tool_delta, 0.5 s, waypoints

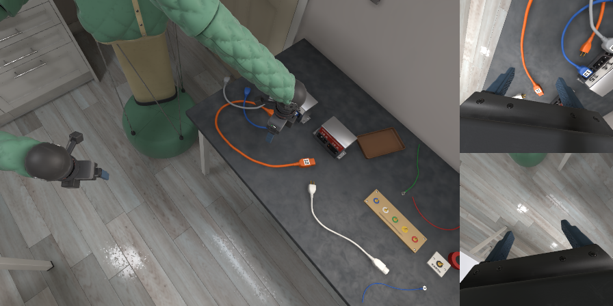R -374 814 270, -1 99 17, 100 0 4, 96. L 216 855 471, 0 100 0, 55 0 84, 84. Base. Camera 1053, 6 91 40, 100 -6 0

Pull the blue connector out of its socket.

R564657543494516521491 L524668486499501431484 B500500500
